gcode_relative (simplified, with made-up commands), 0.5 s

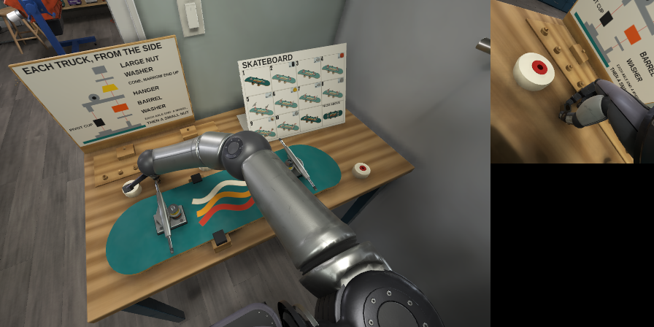R 632 61 13, 0 0 -100, 99 14 0, 7, tips 12 25 105, 13 53 106, 5 36 62, -8 34 55. Base. Head -25 52. Camera 120 -32 635, 56 -26 -79, -42 -91 0

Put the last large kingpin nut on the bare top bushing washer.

G91 G1 X0.0 Y0.0 Z0.0 A0.0 B0.0 C0.0 S0.0
M100 (thumb) 2.0 14.9 -6.2
M100 (index) 2.7 -14.6 -6.8
M100 (middle) 0.1 0.0 -2.6
M100 (ring) 0.0 0.0 -3.1
